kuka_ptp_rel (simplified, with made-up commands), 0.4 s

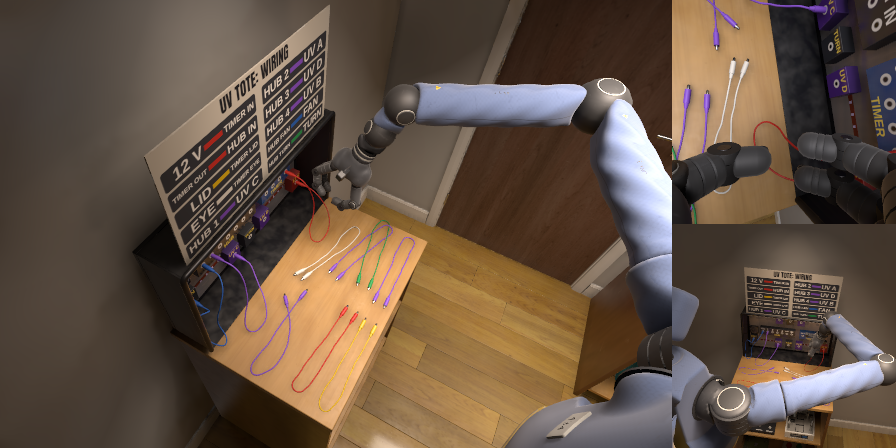R joints 97 49 -101 99 -59 4 131, 873 -235 206, 27 33 -91, 94 11 32, 20, tips 0 -22 159, 15 20 160, -15 20 160. Torso joints 782. Base. Camera 311 341 1132, 41 -45 -79, -68 -73 7

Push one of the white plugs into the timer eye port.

PTP_REL {A1 0.13, A2 -6.25, A3 -4.23, A4 -8.69, A5 -7.52, A6 16.53, A7 -19.01}
SET_torso({t1 1.7})
SET_base({forward -0.1, left -0.1, turn_left -0.05})
